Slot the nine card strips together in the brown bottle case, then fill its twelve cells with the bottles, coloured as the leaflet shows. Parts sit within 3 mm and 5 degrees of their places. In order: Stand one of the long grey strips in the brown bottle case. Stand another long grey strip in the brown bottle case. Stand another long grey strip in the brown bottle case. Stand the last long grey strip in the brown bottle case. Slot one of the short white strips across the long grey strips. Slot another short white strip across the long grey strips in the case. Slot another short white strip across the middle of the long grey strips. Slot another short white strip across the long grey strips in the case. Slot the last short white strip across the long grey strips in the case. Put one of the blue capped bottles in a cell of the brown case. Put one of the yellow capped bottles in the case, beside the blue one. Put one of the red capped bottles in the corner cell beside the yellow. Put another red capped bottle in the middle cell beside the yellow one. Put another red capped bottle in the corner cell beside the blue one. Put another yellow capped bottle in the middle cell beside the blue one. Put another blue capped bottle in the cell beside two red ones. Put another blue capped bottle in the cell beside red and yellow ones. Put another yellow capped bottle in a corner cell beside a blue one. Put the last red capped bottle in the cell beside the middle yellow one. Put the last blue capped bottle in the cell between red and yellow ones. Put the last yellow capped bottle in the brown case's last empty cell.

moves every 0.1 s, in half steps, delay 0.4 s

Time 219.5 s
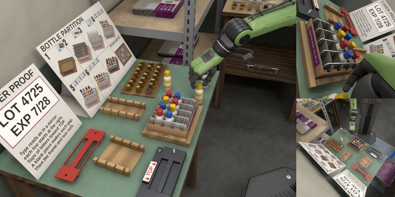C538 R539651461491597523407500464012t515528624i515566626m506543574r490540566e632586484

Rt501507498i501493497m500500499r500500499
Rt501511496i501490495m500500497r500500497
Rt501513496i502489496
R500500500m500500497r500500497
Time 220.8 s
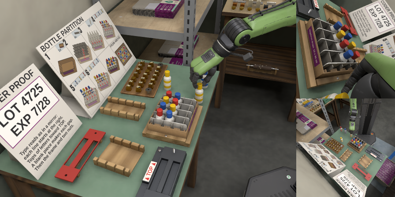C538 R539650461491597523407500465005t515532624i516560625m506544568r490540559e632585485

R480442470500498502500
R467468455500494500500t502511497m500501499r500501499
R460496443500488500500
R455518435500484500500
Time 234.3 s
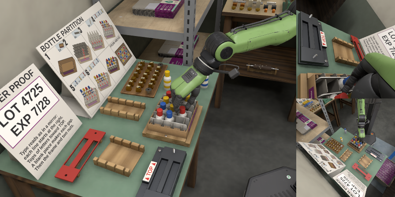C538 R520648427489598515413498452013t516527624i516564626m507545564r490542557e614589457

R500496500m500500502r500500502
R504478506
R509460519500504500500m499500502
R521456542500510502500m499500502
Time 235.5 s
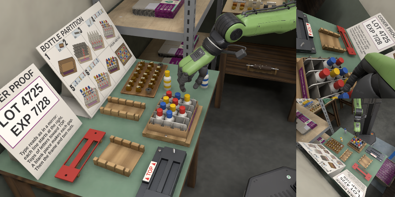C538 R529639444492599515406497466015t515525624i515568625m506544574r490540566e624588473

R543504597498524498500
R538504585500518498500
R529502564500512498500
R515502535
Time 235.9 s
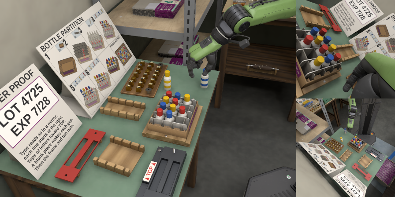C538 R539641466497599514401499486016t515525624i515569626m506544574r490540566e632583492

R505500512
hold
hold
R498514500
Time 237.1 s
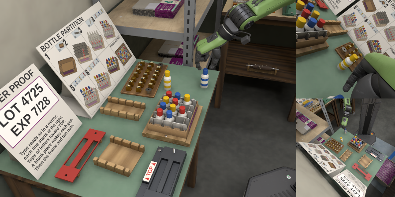C538 R548648485500599514400500497016t515525624i515568626m506544574r490540566e636575506

Rt500505500i500494500
hold
Ri500494500
Rt500504500i500494500
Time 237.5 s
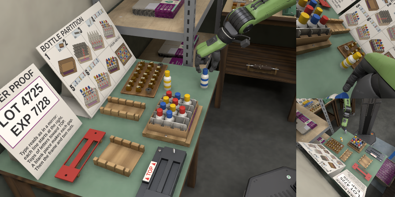C538 R548651485499599514400500496016t515525624i515568626m506544574r490540566e636576505

Rt500503500i500494500
Rt500501500i500498499
Rt501503499i501495498m500500499
Rt501508498i502491497m500500497r500500497
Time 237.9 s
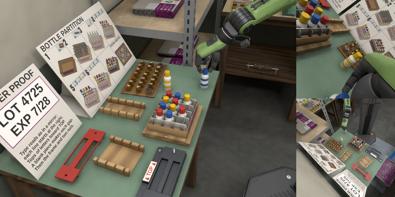C538 R548651485499599514400500496009t515529624i515563626m506544574r490540566e636576505

Rt501512496i502489496
Rm500500497r500500497
Rt501512497i501489497m500500497r500500497
Rm500500497r500500497
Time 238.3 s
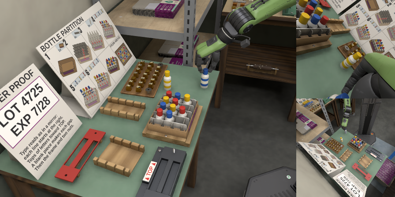C538 R548651485499599514400500496007t515530625i515561626m506544574r490540566e636576505

Rm500500497
Rm500500497r500500497
hold
R500488500i502489496m500500497r500501497
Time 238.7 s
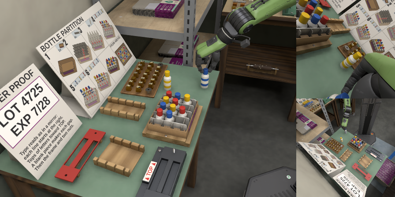C538 R548651485499599514400500496006t515531624i516560625m506544571r490540562e636576505

R500468500500504500500
R498446498500508500500m500500497r500501498
R497430492502510500500
R490424477502508500500
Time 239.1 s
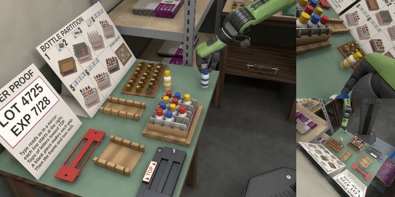C538 R548651485499599514400500496006t515531624i516560626m506544567r490540559e636576505

R477428454m500501498r500502499
R467440431500496502500
R458456413500488500500
R453466404500482500500
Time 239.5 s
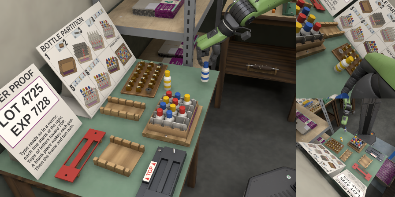C538 R547641484500599514400500500006t515531624i516559625m506544564r490542557e636573509

R453470402500478500500
R453474402500474502500
R453478402500472502500
R455486406498474502500
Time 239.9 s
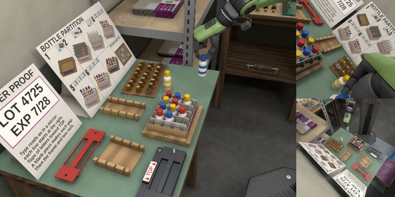C538 R541629472499599514400499499006t515531624i516559625m506545562r490543556e631578501

R460498413498476502500
R467516427500478500500
R474532446500482500500
R483542465500488500500
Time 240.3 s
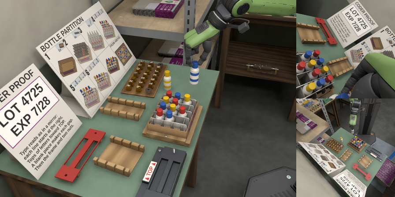C538 R531623452496599514402499481006t515531624i516559625m506545562r490543555e623587481

R493544481
R499532492
R500516498
R500504498500500502500
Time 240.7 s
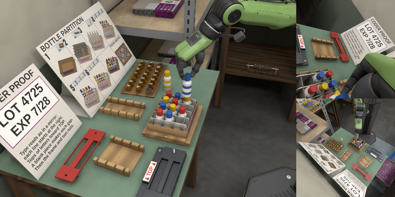C538 R524626437494599513406499466006t515531624i516559625m506545562r490543555e617589467

hold
hold
R500504500500500498500
R500508498502498498500
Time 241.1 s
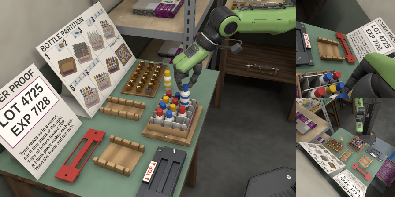C538 R523632435494599512407499464006t515531624i516559625m506545562r490543555e616589464

R500512498
R500516498
R500524500
R500530500500500500500
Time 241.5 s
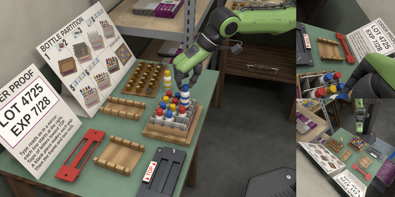C538 R523633435494599512407499463006t515531624i516559625m506545562r490543555e617589464

R500542500
R500548500500498500500
R500546500
R500536500
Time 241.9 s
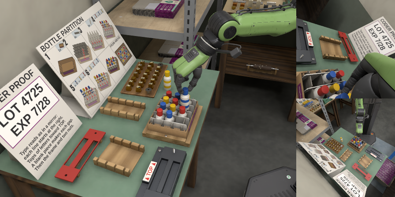C538 R523636434494599513407499462006t515531624i516559625m506545562r490543555e616589464

R500520500
hold
R500500500
hold
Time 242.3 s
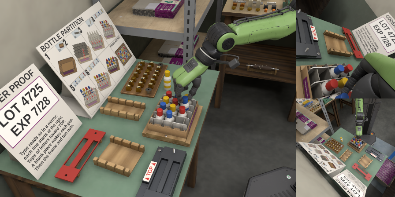C538 R523645435494599513408500462006t515531624i516559625m506545562r490543555e616589463

Rt502509498i501492498
Rt500503499i500497499
Rt500499500i500501500
Rt500498500i500502500
Rt500497500i500503500
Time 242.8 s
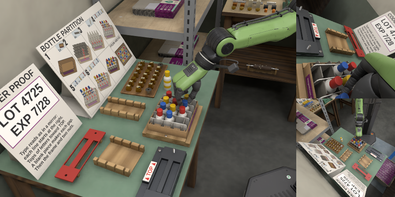C538 R523648435494599513408499462006t515531624i516559625m506545562r490543555e616589463

Rt500497500i500503500
Ri500503500m500500501
Rt500501500i500503500m500500502r500498505
Rt500501500m500499507r500499505
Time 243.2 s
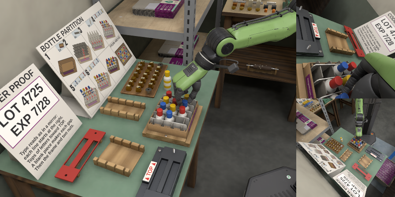C538 R523648435494599513408499462009t515529624i516561626m506545562r490543555e616589463

Ri499501500m500499505r500499505
Rm500499507r500499505
Rm500501504r500499505
Rr500499504
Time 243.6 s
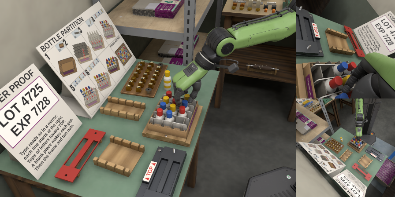C538 R523648435494599513408499462013t515527624i516565626m506545564r490542558e616589463

R500498500m500500502
R500480506500502500500m500500502r500499501
R497462516500506500500
R492458533500512500500m500500502
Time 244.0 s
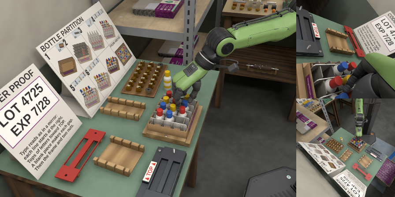C538 R523648435494599513408499462012t515528624i515566626m507544571r490541564e616589463

R488466553500518500500t500498500i500502500
R482480577498526500500
R479492589498532500500t500498500
R477502593498534498500
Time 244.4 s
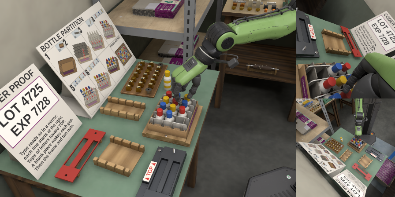C538 R522643437494599513407499464012t515528624i515566626m507544573r490540566e616589464

R477504591498534498500
R477504591498534498500
R479504591498534500500
R480504587498534500500
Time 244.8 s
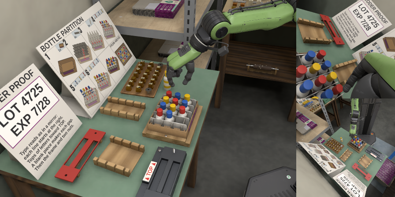C538 R519640452497599513402499482015t515526624i515568626m507544574r490540566e614587474

R480504583498532500500
R483502571500526500500
R488502559500520502500
R493500536500512502500
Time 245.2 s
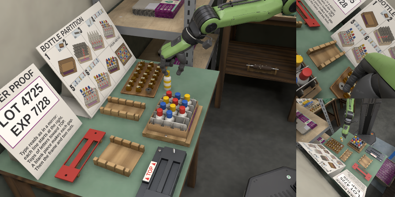C538 R515641470501599511400500507015t515526624i515568626m507544574r490540566e609584484

hold
hold
hold
R500514500502496498500
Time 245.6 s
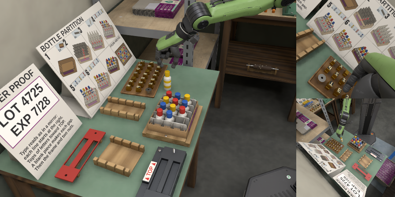C538 R511642483502599510403500524015t515525624i515568626m507544574r490540566e605581490

R500530500500494498500
R500536500500494500500
R500534500500494502500
R500526498500494500500
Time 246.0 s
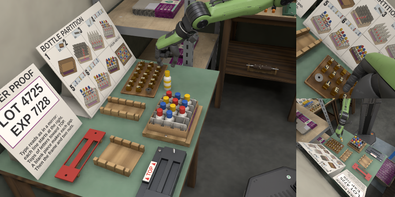C538 R511642484502599510403500525015t515525624i515568626m507544574r490540566e605580491

R500518498500496500500
R500508500
hold
hold
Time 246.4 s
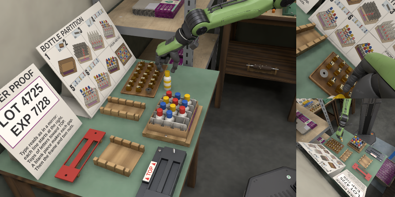C538 R511649484502599510402500520015t515525624i515568626m507544574r490540566e604581489

Rt500505500i500494500
Ri500493500
Rt500505500i501493500
Rt500504500i501493500
Rt500502500i500498499
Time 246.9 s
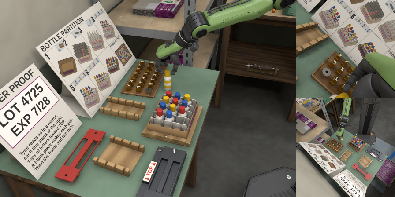C538 R511651484502599510402500519015t515525624i515568626m507544574r490540566e604581488

Rt500504499i501494498
Rt501508497i502491496m500499497r500501498
Rt501512496i502488496r500500497
Rm500500497
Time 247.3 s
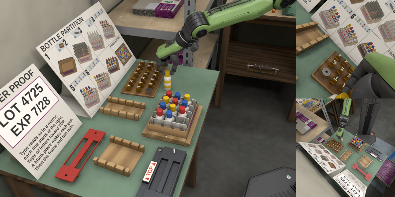C538 R511651484502599510402500519008t515530625i516562626m507544574r490540566e604581488

Rm500500497r500500497
Rm500500497r500500497
Rm500500497
Rm500500497r500500497
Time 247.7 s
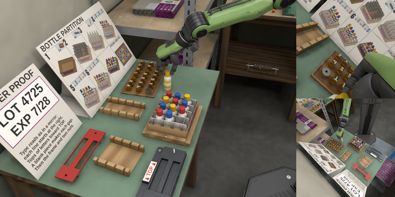C538 R511651484502599510402500519006t515530624i516559625m507543572r490541564e604581488

R500498500
R500480500500504500500m500500497r500501497
R500460498500506500500
R500438494500508500500m500500497r500501498
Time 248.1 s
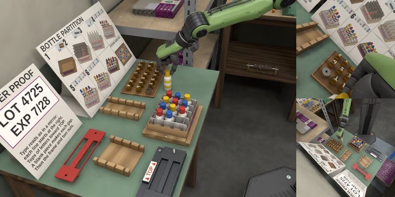C538 R511651484502599510402500519006t515531624i516560625m507544569r490540561e604581488

R501428486500508500500
R502426466500500500500
R504434442500490500500m500501498r499501499
R508446416500478500500
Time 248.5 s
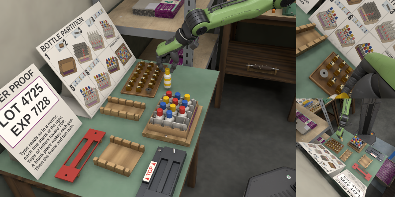C538 R511647484502599510402500521006t515531624i516560625m507544566r490541558e605581489

R509460402500470500500
R510470394500464500500
R510472390500464500500
R510474390500464500500
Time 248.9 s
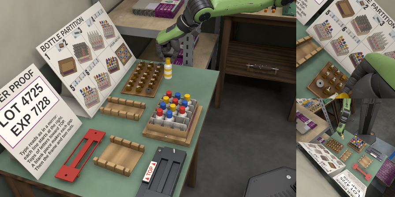C538 R512633478502599510402500522006t515531624i516560625m507544564r490542556e606581490

R510476390500464502500
R512480391500464502500
R512486393500464502500
R509500398500466500500
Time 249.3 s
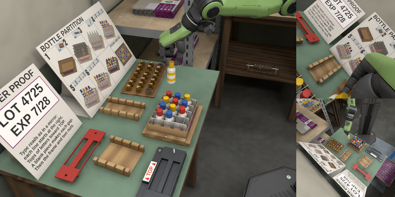C538 R514625458499599511400499498006t515531624i516560625m507545562r489543556e607585480

R509518410500470500500
R507534430498478500500
R505546452498486500500
R504548472498492500500
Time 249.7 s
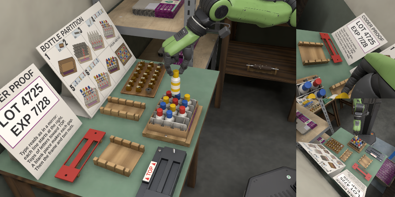C538 R516621436495599510404498473006t515531624i516560625m507545562r489543556e608587465

R503540486500496500500
R502524494t502511497r500501500
hold
hold
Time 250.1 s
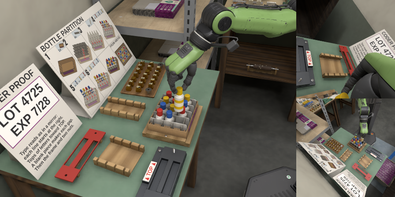C538 R517627421494599509410498457006t515531624i516560625m507545562r489543556e609588454

hold
R500504500
R500508500502498498500
R498512500
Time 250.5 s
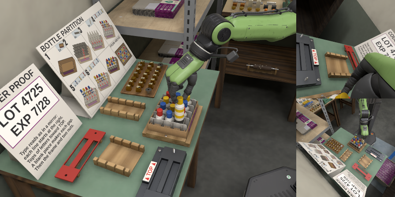C538 R517633420494599509411498455006t515531624i516560625m507545562r489543556e610588453

R498516500
R500522500
R502528500
R502540500
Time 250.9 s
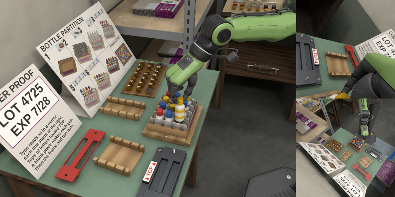C538 R518633420494599509411499455006t516531624i516560625m507545562r489543556e610588453

R500552500
R500550500
R500538500
R500520500
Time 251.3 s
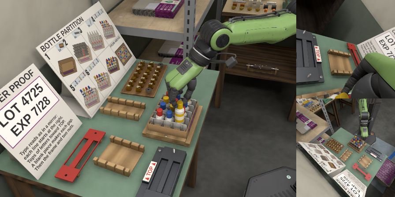C538 R517638420495599510411500455006t516531624i516560625m507545562r489543556e609588453

hold
hold
Rt501509498i501492498
Rt500503499i500497499
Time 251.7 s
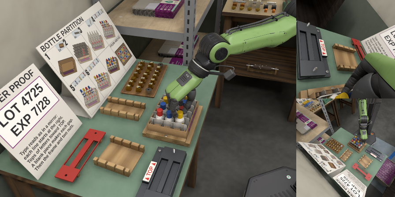C538 R518647420495599510411500455006t516531624i516560625m507545562r489543556e609587452

Rt500499500i500501500
Rt500497500i500502500
Rt500497500i500503500
hold
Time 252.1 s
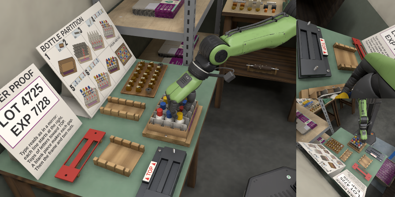C538 R518648420495599510411500455006t516531624i516560625m507545562r489543556e608587452

Rt500499500i500502500m500500501
Rt500501500i500502500m500500502r500498504
Rt500501500m500499507r500499505
Rm500497507r500499505
Rm499499507r501499505
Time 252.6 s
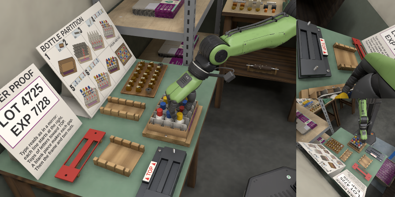C538 R518648420495599510411499455012t515527624i516563625m507545562r489543556e608587452

Rm499501504r501499505
Rm499501504r501499504
R500496500m500500502r500499503
R500478500i499500500m500500502
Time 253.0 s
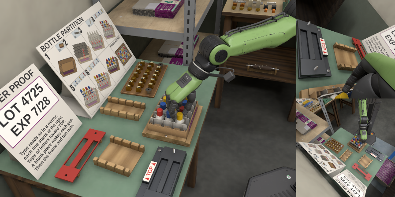C538 R518648420495599510411500455011t515528624i516565626m507543569r489542561e608587452

R500456500t499495500i499505500
R502436502498502500500t500487500i500513500
R503424508498506502500t500482500i500518500
R510420525498508502500
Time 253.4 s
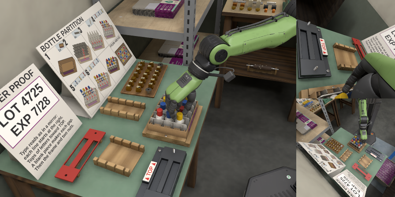C538 R518647420495599510411500455011t515528624i516565626m506543573r490540566e608587452

R517426541500512502500
R522442556502514500500
R524460562502514500500
R520476556502514500500
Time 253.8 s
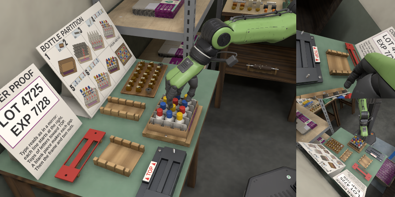C538 R518634421494599508410498457032t515515624i515580626m506544574r490540566e610588453

R515488541502510500500
R508496523
hold
R500500502
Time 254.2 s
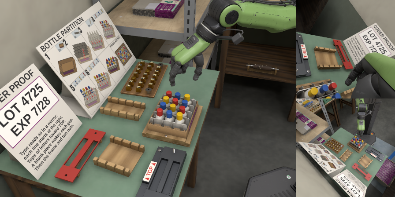C538 R522623432494599510406497466039t515510624i515584626m506544574r490540566e614589461

hold
hold
hold
hold
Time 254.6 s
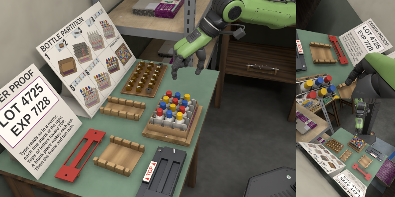C538 R524622436494599511405498469039t515509624i515584626m506544574r490540566e616589466

hold
hold
hold
hold
